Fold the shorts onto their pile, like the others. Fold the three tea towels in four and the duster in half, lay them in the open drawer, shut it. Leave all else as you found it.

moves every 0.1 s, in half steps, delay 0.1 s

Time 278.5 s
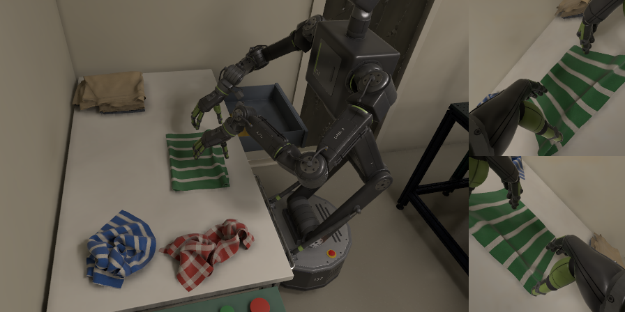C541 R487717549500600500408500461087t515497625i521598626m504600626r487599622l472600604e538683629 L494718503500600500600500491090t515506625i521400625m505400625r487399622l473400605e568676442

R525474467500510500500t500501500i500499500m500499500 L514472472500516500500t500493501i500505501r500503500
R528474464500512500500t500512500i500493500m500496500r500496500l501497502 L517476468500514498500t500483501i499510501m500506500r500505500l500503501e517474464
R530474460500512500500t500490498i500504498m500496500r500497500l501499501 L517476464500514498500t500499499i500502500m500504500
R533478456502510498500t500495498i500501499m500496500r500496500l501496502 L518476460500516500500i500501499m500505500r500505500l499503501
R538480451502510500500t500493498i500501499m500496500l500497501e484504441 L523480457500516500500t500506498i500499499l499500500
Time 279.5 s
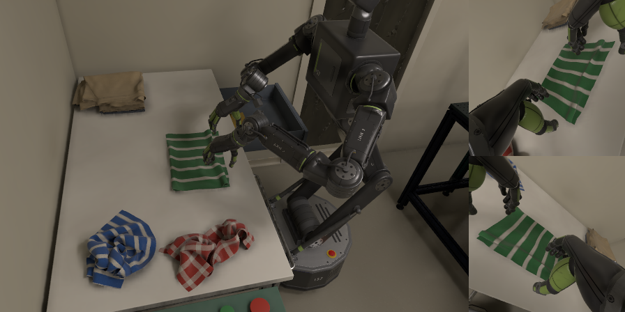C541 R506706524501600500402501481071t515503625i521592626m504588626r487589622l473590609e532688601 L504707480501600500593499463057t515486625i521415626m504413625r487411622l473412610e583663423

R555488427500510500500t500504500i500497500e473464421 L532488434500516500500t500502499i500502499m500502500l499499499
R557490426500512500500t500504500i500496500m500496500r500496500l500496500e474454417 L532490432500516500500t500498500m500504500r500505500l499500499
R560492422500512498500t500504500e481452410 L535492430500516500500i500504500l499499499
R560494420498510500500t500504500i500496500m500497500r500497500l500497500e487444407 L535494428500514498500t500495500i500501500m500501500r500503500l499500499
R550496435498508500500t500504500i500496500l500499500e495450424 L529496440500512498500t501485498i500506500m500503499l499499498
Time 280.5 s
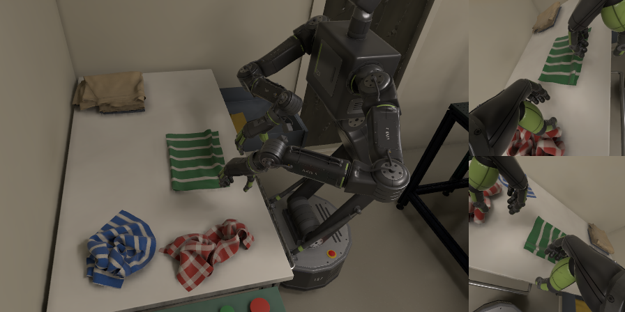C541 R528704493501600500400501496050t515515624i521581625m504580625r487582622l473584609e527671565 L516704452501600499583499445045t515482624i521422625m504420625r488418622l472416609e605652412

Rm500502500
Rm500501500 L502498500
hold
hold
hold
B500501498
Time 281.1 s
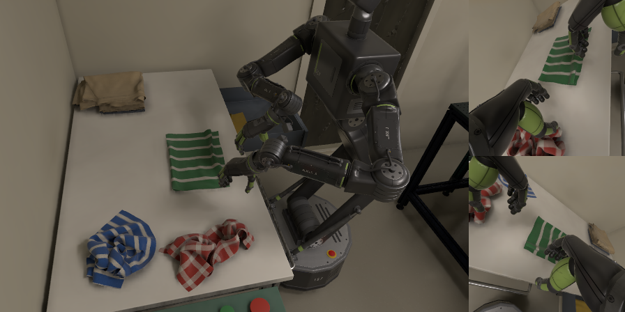C541 R528704493501600500400501496053t515512624i521581626m504581625r487582622l473584609e527671565 L516704452501600499583499445053t515487624i521419625m504419625r488418622l472416609e605652412

B501505491
R504498503 B501510482
B502516472
B503521463
B505526455
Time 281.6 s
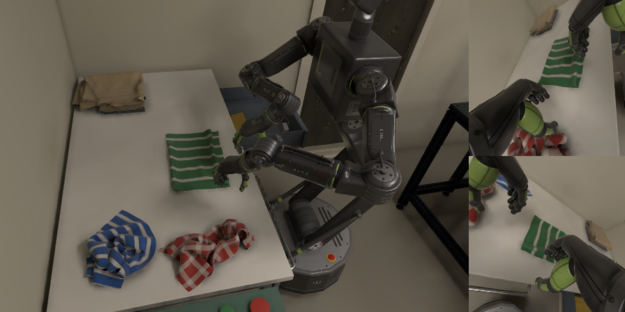C541 R525704494501600500400501502053t515512624i521581626m504581625r487582622l473584609e529671565 L511704454501600499579499439053t515487624i521419625m504419625r488418622l472416609e599652409

B505530447
R500498502 B506534440
B507537434
B508540429
B508541425
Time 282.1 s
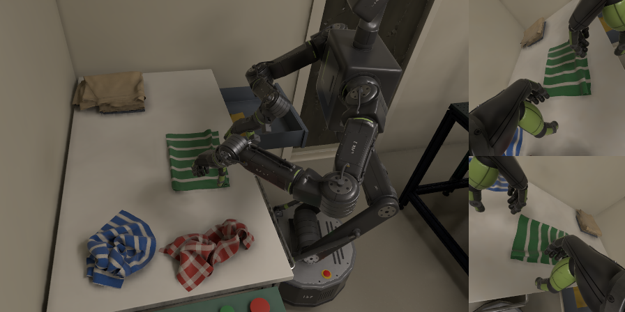C541 R516704496501600500403501525053t515512624i521581626m504581625r487582622l473584609e535671565 L493704460501600499564499423053t515487624i521419625m504419625r488418622l472416609e571652397

B509543422
B509544420
B509545420
B509544421
B508543423
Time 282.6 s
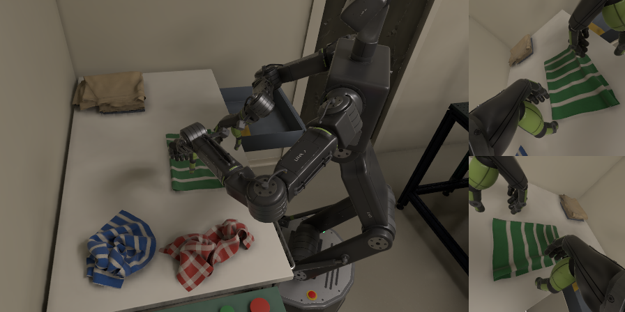C541 R505704503501600500415501552053t515512624i521581626m504581625r487582622l473584609e544671563 L473704475501600499538499408053t515487624i521419625m504419625r488418622l472416609e529652392

B508542426
B508539430
B507536435
B506533441
B505529449
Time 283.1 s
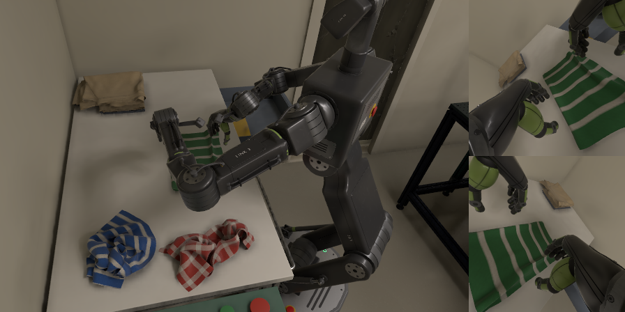C541 R498704511501600499432501573053t515512624i521581626m504581625r487582622l473584609e551671559 L459704493500600499512498401053t515487624i521419625m504419625r488418622l472416609e490652399

B504524457
B503519465
B502514474
B501509484
B501504493
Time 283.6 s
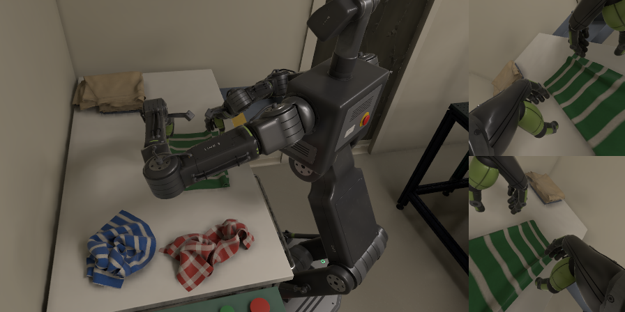C541 R495704516501600499443501582053t515512624i521581626m504581625r487582622l473584609e555671556 L454704504500600498498498400053t515487624i521419625m504419625r488418622l472416609e468652408

hold
hold
hold
hold
R504508501 L506508503500502500500
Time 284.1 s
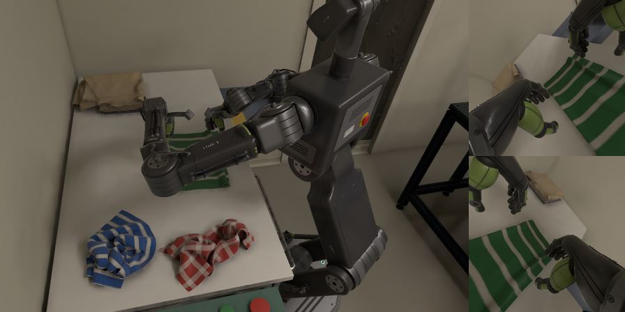C541 R495704517500600499443501582053t515512624i521581626m504581625r487582622l473584609e555671555 L454704505500600499497499400053t515487624i521419625m504419625r488418622l472416609e468652408

R508522503e503500507 L511520510502504500500
R509534507502502502500e509504509 L514534514502504500500
R509542509e512514504 L516542514502506500500
R509548505502502500500e514520500 L516546514502508500500
R509548505502502500500e512520498 L514548512502508500500
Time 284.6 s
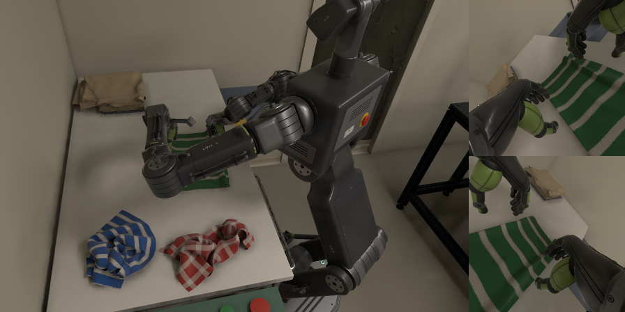C541 R496713518500600500444500583053t515512624i521581626m504581625r487582622l473584609e557673557 L457713508500600500493500400053t515487624i521419625m504419625r488418622l472416609e468655410

R508548503502502502500 L509548507502506500500
R504550503 L508550503502506500500
R504548501 L504548501
R502546500 L504546501
R502538500 L502536500
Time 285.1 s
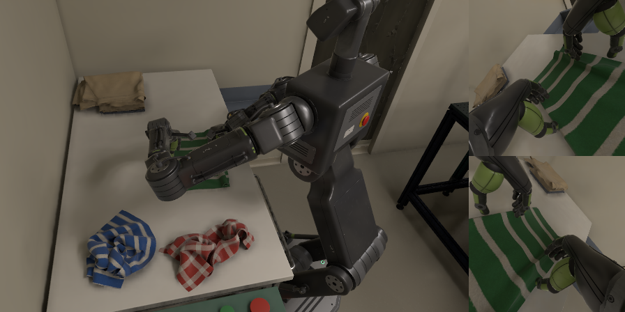C541 R497727519499600502445498583053t515512624i521581626m504581625r487582622l473584609e561679556 L458727509500600501488501401053t515487624i521419625m504419625r488418622l472416609e469661413

R502526500 L502526500
R504512501500502500500 L504512501
R504502501
hold
L502498500
hold
Lr500501500
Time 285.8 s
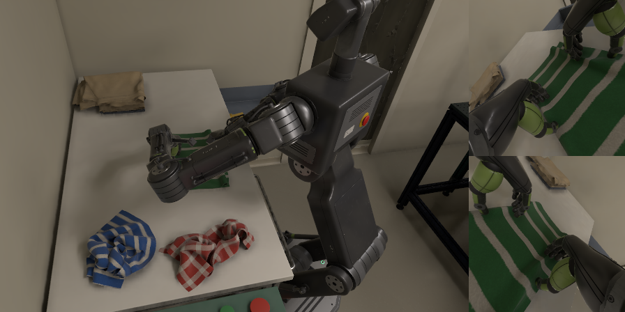C541 R497732519499600502446498584054t515512624i521581626m504581625r487582622l473584609e562682554 L458732509500600502488502401053t515487624i521419625m504419625r488418622l472416609e469664414

hold
R502498502 L504498503
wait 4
R502500498 L502500500
R502504500 L502504500
R502504500 L504506501
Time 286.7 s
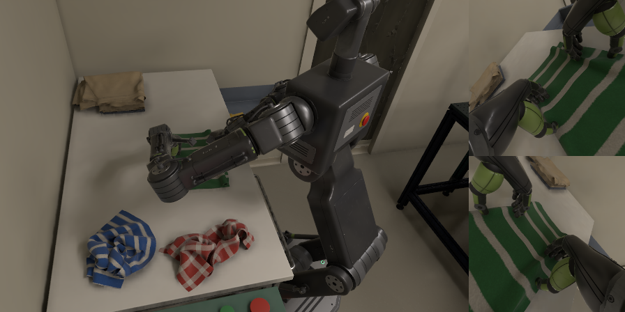C541 R497732519499600502446498584054t515512624i521581626m504581625r487582622l473584609e562682555 L458732510500600502488502401053t515487624i521419625m504419625r488419622l472416609e469665415

R502504500 L504506499
L504506499
hold
Lt501500500
Lt501500500m500499500
Lt501500501
